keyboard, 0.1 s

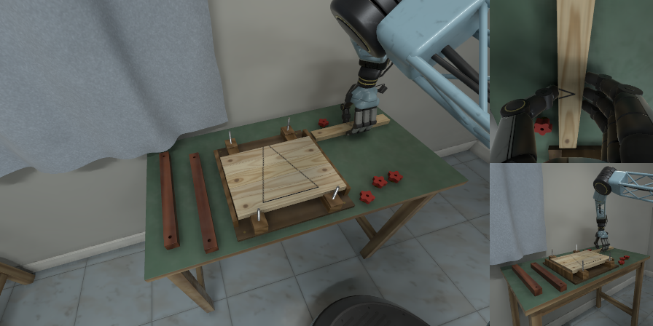R 405 590 720, 0 100 -3, 28 -3 -96, 41, tips 0 -34 175, 30 30 178, 0 30 178, -30 30 178. Base. Camera 1385, -4 74 67, 100 5 0

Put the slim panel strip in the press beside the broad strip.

> r17 w1 x15 thumb 0 -1 1 index 0 1 1
